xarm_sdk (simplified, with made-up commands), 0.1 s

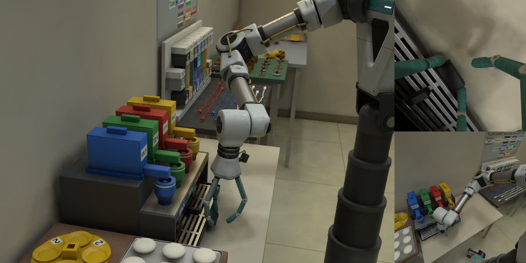R 460 13 31, 6 -3 -100, -9 100 -3, 50, tips 0 -34 199, 23 13 198, -28 20 199. Base. Camera 765 1079 742, -20 -91 -37, -98 20 3
arm.set_servo_cartesian([459.8, 12.7, 31.1, -178.2, 3.2, -174.9])
arm.set_gripper_position(244)
arm.move_thumb(0.0, -33.6, 199.0)
arm.move_index(22.8, 13.4, 197.8)
arm.move_middle(-28.4, 19.5, 199.3)
base.move(0.0, 0.0, 0.0)

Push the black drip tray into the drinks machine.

arm.set_servo_cartesian([465.3, 10.0, 30.0, -178.2, 3.2, -175.0])
arm.set_gripper_position(259)
arm.move_thumb(0.0, -35.2, 199.1)
arm.move_index(24.8, 14.4, 197.8)
arm.move_middle(-30.4, 19.5, 199.2)
